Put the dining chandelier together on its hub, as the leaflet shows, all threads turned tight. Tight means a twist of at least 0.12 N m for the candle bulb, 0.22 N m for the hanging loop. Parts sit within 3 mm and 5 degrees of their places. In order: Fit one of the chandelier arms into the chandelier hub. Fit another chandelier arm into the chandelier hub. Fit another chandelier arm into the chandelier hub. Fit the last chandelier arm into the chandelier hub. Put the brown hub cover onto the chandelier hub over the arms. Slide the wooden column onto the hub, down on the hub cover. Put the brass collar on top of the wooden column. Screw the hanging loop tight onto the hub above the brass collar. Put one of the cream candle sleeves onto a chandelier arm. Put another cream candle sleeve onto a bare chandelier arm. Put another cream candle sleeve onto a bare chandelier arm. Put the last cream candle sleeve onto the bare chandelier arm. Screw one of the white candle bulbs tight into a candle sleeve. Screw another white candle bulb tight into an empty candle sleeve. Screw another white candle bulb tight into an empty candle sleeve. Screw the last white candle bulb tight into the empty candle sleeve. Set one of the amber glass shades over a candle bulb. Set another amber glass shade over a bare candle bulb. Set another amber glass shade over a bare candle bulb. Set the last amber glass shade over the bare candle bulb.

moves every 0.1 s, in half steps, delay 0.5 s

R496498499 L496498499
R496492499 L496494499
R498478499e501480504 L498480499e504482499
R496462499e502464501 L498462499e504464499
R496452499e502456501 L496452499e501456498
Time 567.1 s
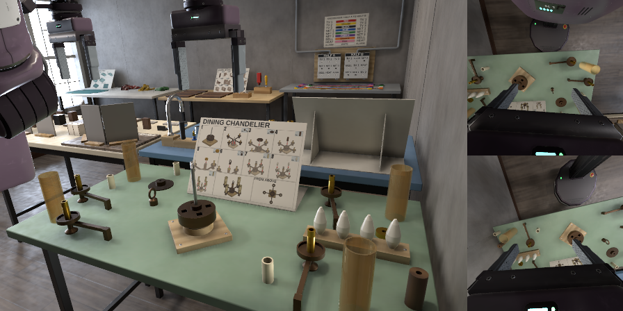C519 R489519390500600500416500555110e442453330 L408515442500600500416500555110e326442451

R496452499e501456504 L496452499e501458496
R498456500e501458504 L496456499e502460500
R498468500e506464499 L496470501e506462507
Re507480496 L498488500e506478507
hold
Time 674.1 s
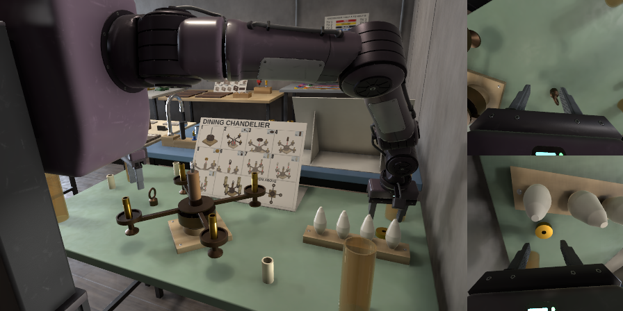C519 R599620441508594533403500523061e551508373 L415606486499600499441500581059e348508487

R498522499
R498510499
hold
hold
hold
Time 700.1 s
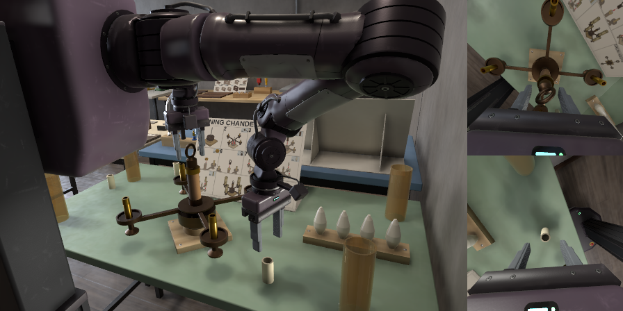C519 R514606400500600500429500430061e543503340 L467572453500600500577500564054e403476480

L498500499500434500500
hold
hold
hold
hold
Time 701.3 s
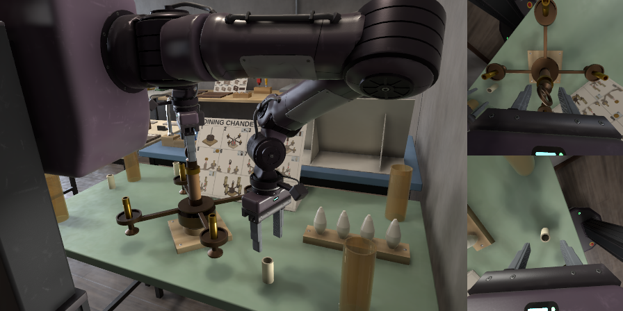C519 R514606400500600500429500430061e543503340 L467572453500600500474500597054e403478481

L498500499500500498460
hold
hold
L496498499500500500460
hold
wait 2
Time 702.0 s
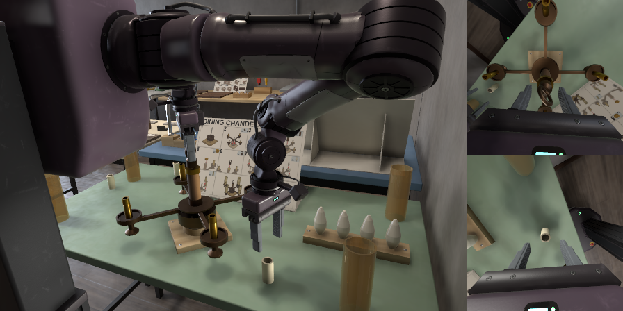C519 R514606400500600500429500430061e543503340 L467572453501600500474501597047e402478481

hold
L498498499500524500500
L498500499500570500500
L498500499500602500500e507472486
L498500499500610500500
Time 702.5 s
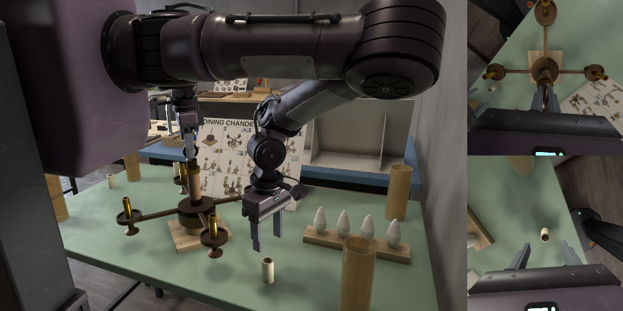C519 R514606400500600500429500430061e543503340 L467572453501600500474500597008e402478481

L497500497500612500500
L497500497500612500500e507468480
L497500495500612500500
L497500495500614500500
L495500495500614500500e511470477
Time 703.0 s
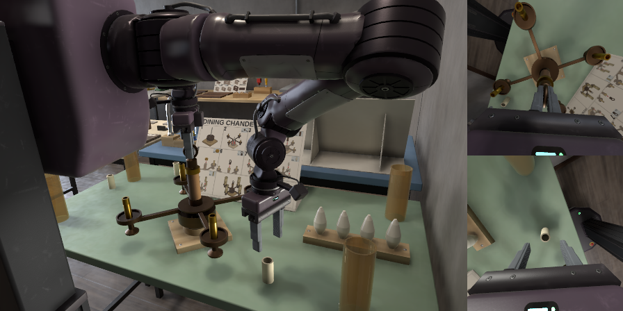C519 R514606400500600500429500430061e543503340 L467572454500600500529500596007e403473479

L494500493500612500500
L494500493502612500500
L492500494500614500500e511470469
L492500494500612500500e512468466
L490500494502612500500
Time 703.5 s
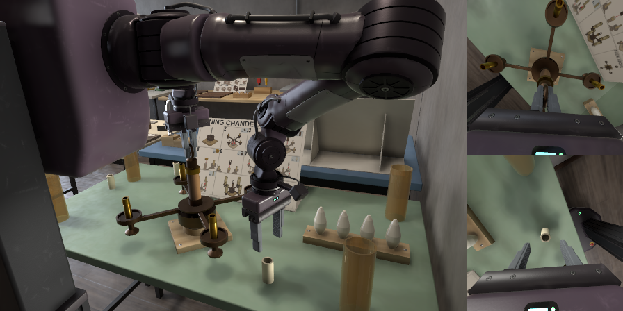C519 R514606400500600500429500430061e543503340 L467572454500600500598500522007e404464473

L490500494502614500500
L490500494500614500500
L489500497500612500500e509486477
L489500497502612500500e505494488
L489500499502612500500e505498495
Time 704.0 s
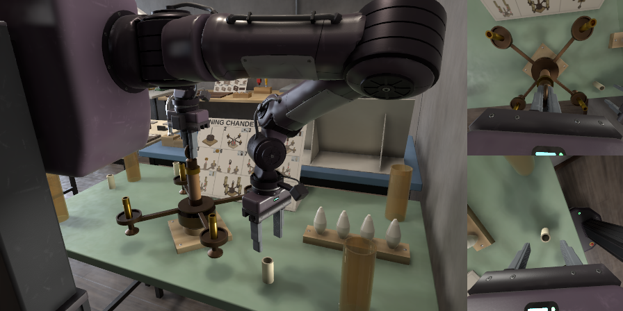C519 R514606400500600500429500430061e543503340 L468572454500600500567500426007e407456466

L489500499500612500500e502502501
L489500499500612500500e501504504
L490500500502612500500e502502500
L490500500502612500500e502504501
L492500502502612500500e504502499
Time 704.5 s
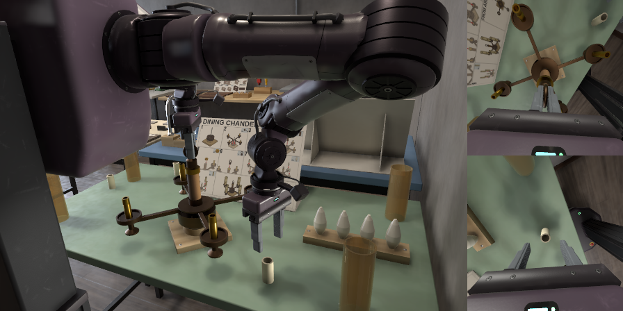C519 R514606400500600500429500430061e543503340 L468572453500600500467500406007e408452461

L492500502502612500500e505498495
L492500502502612500500e508490482
L494498501502586500500
L494498501502542500500
hold
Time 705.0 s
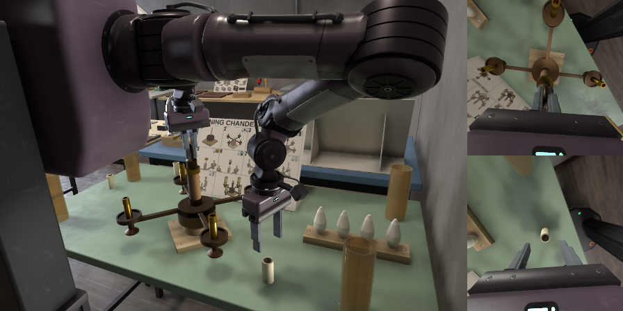C519 R514606400500600500429500430061e543503341 L467572453500600500402500483007e408452461

hold
L496498499500500500500
hold
hold
hold
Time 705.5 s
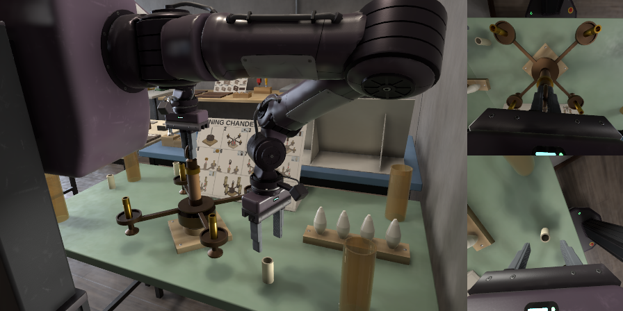C519 R514606400500600500429500430061e543503341 L467572453500600500415500552007e409450457

L498498499500500500500
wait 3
L498498499500500500540
L498498499500500500540
L498498499500500500540
L498498499500500500540
L498498499500500500537
hold
hold
L496500499
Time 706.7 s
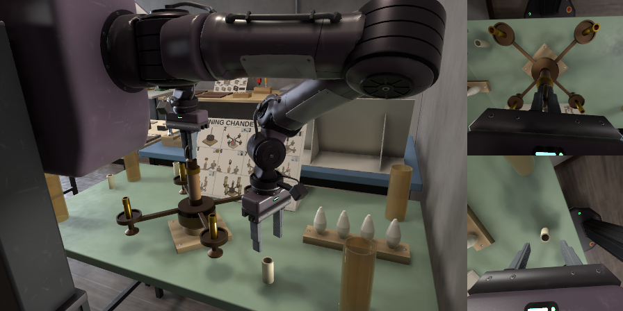C519 R514606400500600500429500430061e543503341 L467572453500600500415500553017e409450457

hold
L496500501501468498500
L496498501501420498500
L496498501500394500500
L498500500500388500500
L498500499500388500500
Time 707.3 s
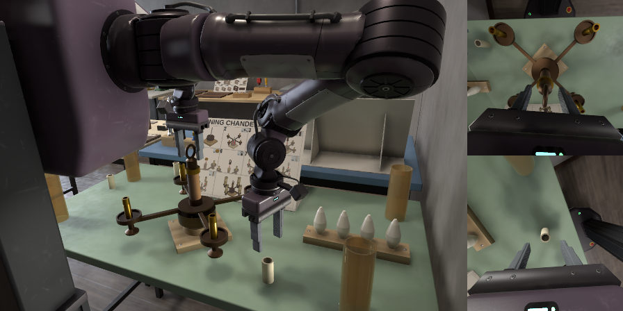C519 R514606400500600500429500430061e543503340 L467572453500600500415500553054e409450457

L498498499500388500500
L498498499500386500500
L495500497500388500500e496528524
L496500499500388500500
L498498499500386500500
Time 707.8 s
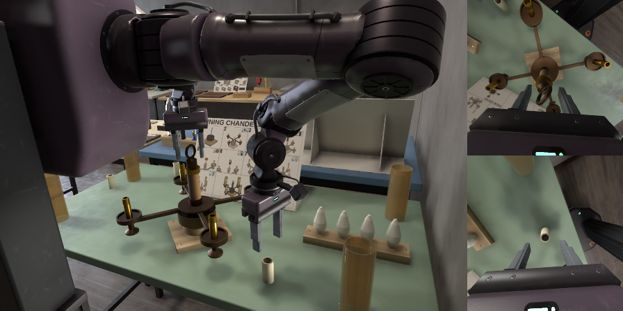C519 R514606400500600500429500430061e543503341 L467572453500600500403500475054e407456466

L498498499500386500500
L498498499502388500500
L498500499502388500500e500528516
L498500499500388500500
L498498499500388500500
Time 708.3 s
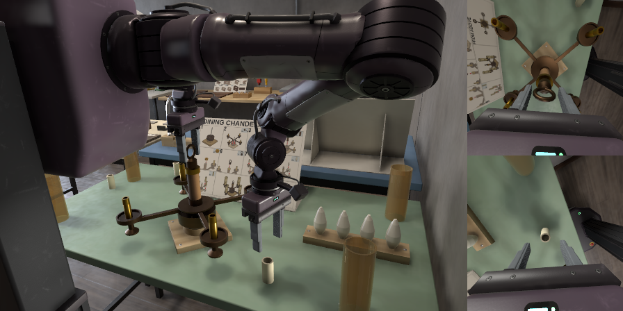C519 R514606400500600500429500430061e543504340 L467572453499600500486500401054e405465473

L498498499500388500500
L496500499500388500500e500526510
L496500499502386500500e500506502
L498498499502386500500e500504502
L499498496500388500500e502498500
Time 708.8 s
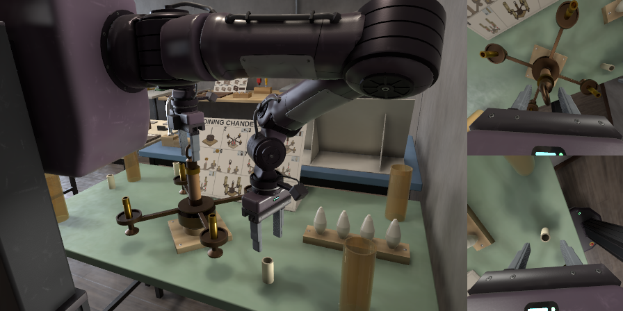C519 R514606400500600500429500430061e543503340 L467572453499600500573500432054e403473479

L498500499500388498500e502500500
L498500499500388500500e502502500
L498498499500386500500e504504499
L498498499500386500500e502500500
L498498499500388498500e500500500
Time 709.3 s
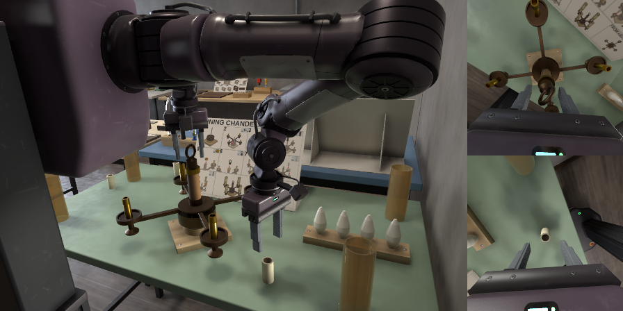C519 R514606400500600500429500430061e543503340 L467572453500600500591500541054e403476480

L496498499500388500500
L496498499500416500500
L496500499500462500500
L498500499
hold
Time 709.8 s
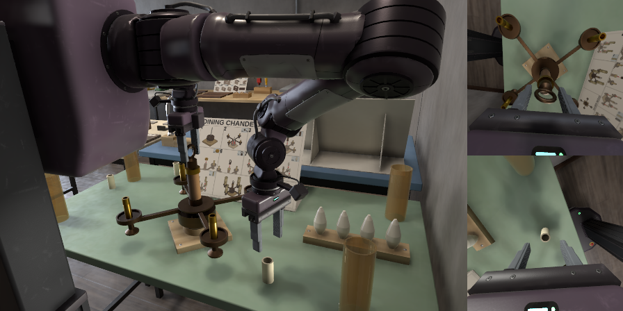C519 R514606400500600500429500430061e543503340 L467572453500600500518500598054e403476481

L498498499500502500460
L498498499500500500460
L498498499500500500460
hold
L496500499500500500460
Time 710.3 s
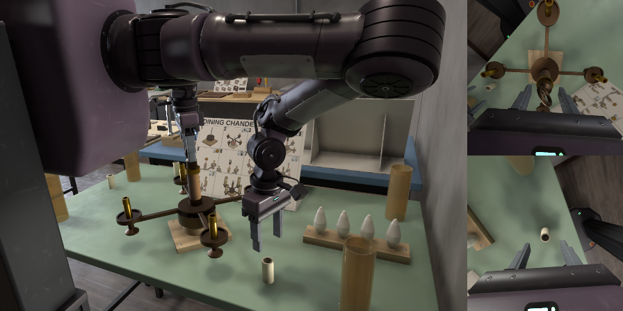C519 R514606400500600500429500430061e543503340 L467572453500600500470500595054e402479482

L496500501500500500472e501494498
hold
hold
hold
L498498499500530498500
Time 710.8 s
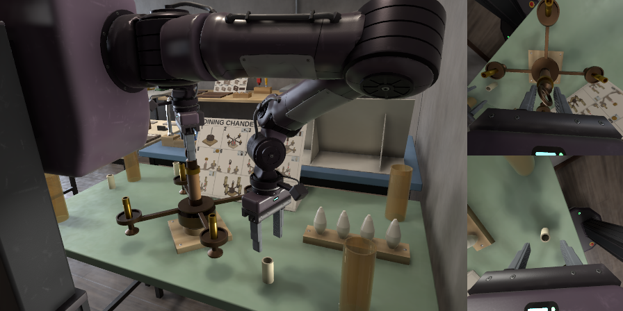C519 R514606400500600500429500430061e543503340 L467572453500600500470500595015e403479482

L498498499500576498500
L498498499500604500500e505472486
L498498499500612500500
L497498497500612500500
L497498497500612500500e508468482
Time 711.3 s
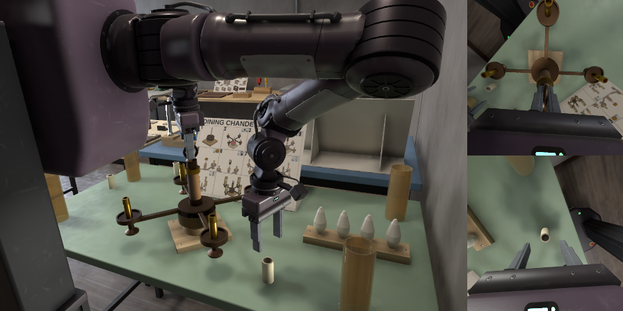C519 R514606400500600500429500430061e543503340 L467572453500600500473500596008e403478481

L497498495500614500500
L497498495500614500500
L495498495500614500500e508468475
L494498493500614500500
L494498493500614500500
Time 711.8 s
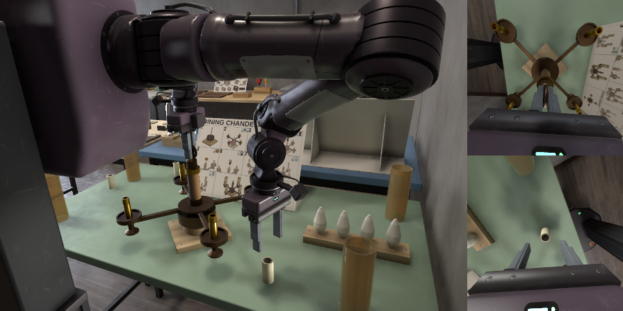C519 R514606400500600500429500430061e543503340 L467572454500600500565500576007e404470477

L492498494500614500500e511468470
L492498494500614500500e512466466
L492498494500614500500e512470466
L490498494500614500500
L491498496500614500500
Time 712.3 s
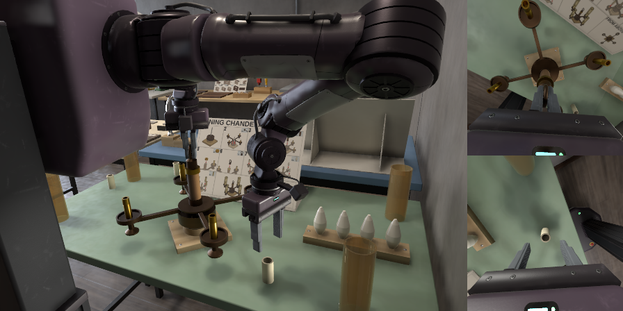C519 R514606400500600500429500430061e543503340 L468572454500600500595500469007e405462471

L491498496502612500500e511484477
L489498497502612500500e507492486
L489498499500614500500e505498495
L489498499500614500500e502504501
L489498499502612500500e502504501
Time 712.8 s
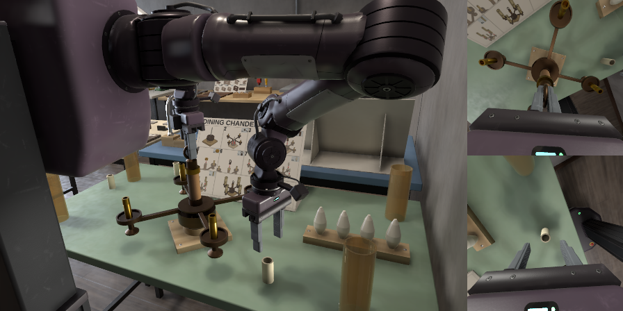C519 R514606400500600500429500430061e543503340 L468572454500600500529500404007e408454463

L490498500502612500500e503502497
L492498500502612500500e502504501
L492498502502612500500e503500497
L492498502502614500500e505498495
L494498501502612500500e506492484
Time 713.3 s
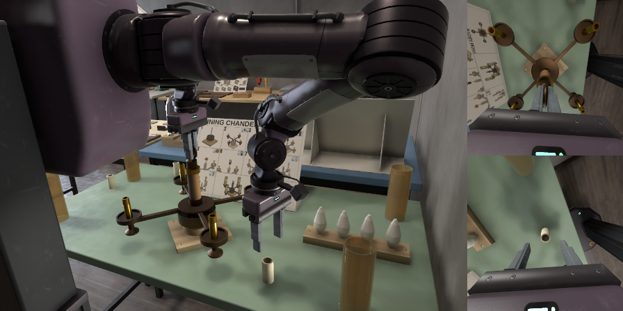C519 R514606400500600500429500430061e543503341 L468572453500600500430500429007e408452461

L494498501502582500500
L494498501502538500500
hold
hold
L496498501502498500540
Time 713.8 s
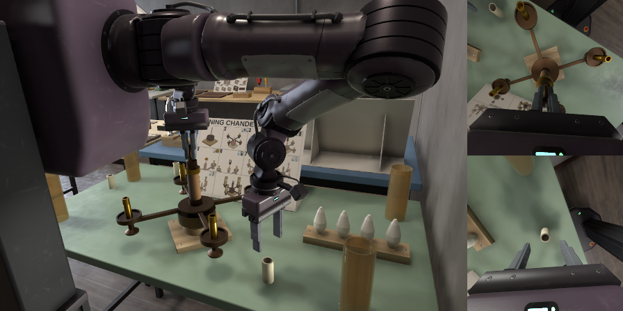C519 R514606400500600500429500430061e543503341 L467572453500600500404500527007e408451460

L496498501502498500540
L496498501502500500540
L496498501502500500540
L496498501502498500540
L498498499500498498531
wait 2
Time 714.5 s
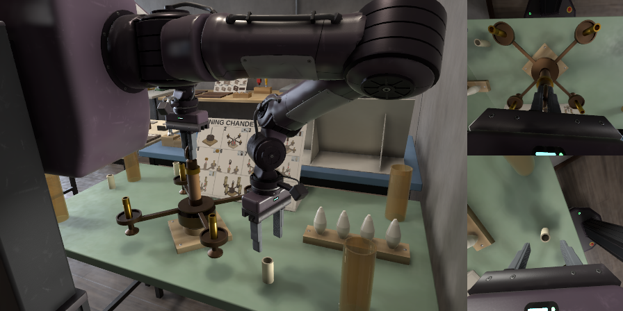C519 R514606400500600500429500430061e543503341 L467572453500600500415500552007e409451458

L498500499500490500500
L498500499500448500500
L498498499500406500500
L496498501500390500500
L496500501500388500500
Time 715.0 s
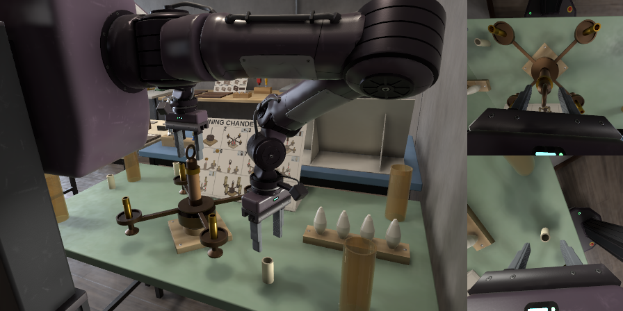C519 R514606400500600500429500430061e543503340 L467572453501600500414501552054e409450458

L498500499500388500500
L498498499500388500500
L497498497500388500500
L498500499502386500500e499528521
L496500499500386500500
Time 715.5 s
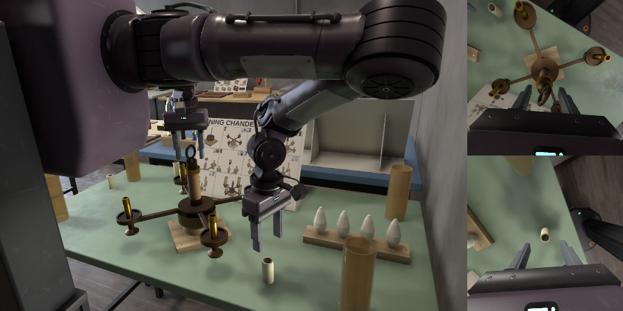C519 R514606400500600500429500430061e543503340 L467572453500600500401500486054e407456466

L498498499500388500500
L498498499500388500500
L498500499500388500500
L496500499500388500500e499528515
L498498499500388500500
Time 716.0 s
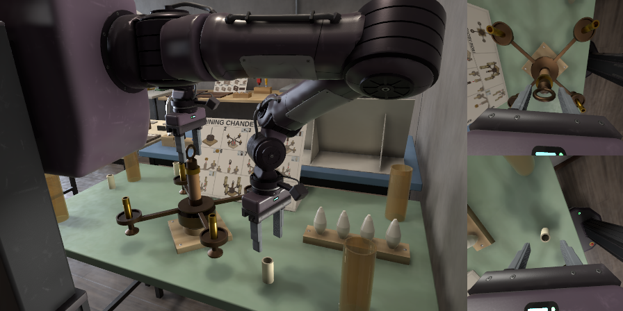C519 R514606400500600500429500430061e543503340 L467572453500600500475500403054e405464473

L498498499502386500500
L498500499500386500500
L498500499500388500500e501514506
L496498499500388500500e502500500
L497498497500388500500e503496497
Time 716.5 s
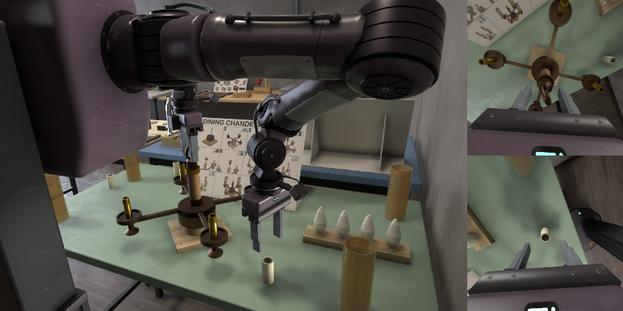C519 R514606400500600500429500430061e543503340 L467572453500600500565500424054e403473479

L497498497500386500500e502502500
L498498499500386500500e502502500
L498500500500388500500e502500500
L498500500500388500500e500504502
L498498499500388500500e502500500
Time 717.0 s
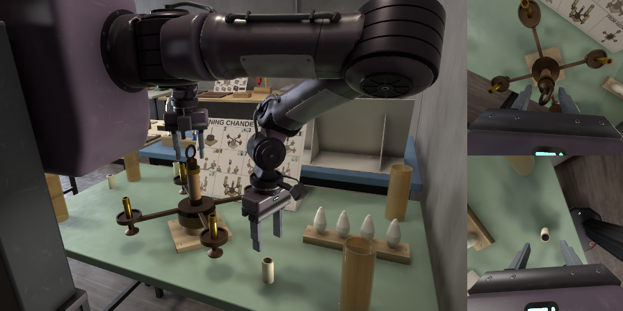C519 R514606400500600500429500430061e543503340 L467572453500600500598500520054e403477481

L498498499500388500500e502502500
L497498497500398500500e505494495
L495500497500438500500
L496498499
hold
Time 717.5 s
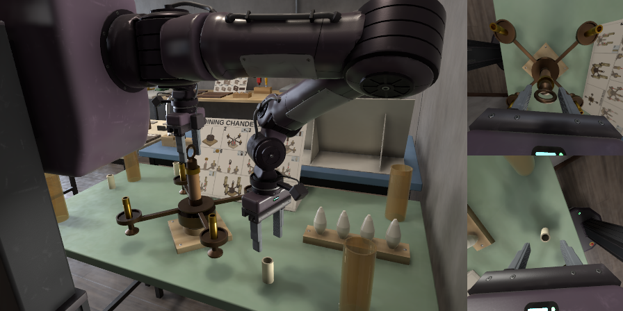C519 R514606400500600500429500430061e543503340 L467572453500600500529500596054e403477481

hold
L498500499500500500460
L498500499500500500460
L498500499500500500460
hold
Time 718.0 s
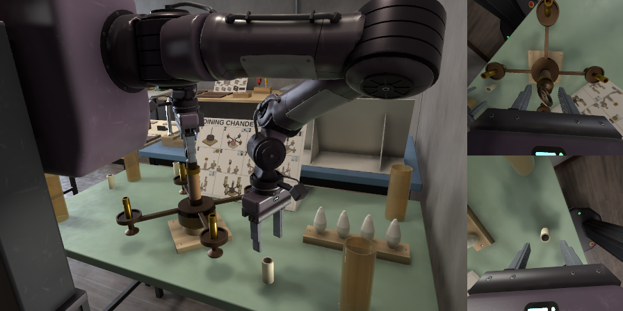C519 R514606400500600500429500430061e543503340 L467572453500600500471500596054e403476480

L498498499500500498460
L496498499500500498464
L496498501502500500500
hold
hold
hold
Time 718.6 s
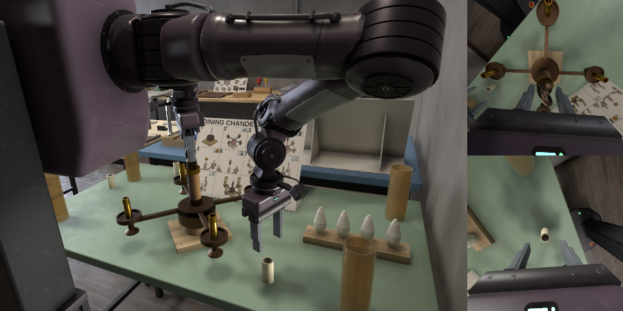C519 R514606400500600500429500430061e543503340 L467572453500600500471500596029e403476480

L498498499500510500500
L498498499500552500500
L498498499500594500500e505472486
L498498499500610500500
L497498497500612500500e507468480
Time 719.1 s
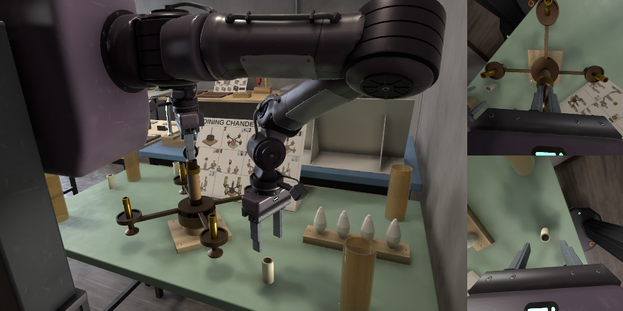C519 R514606400500600500429500430061e543503340 L467572453501600500471500596007e403476480

L497498497500614500500
L497498497500614500500
L495498495500614500500e512468474
L495498495502614500500
L495498495502614500500
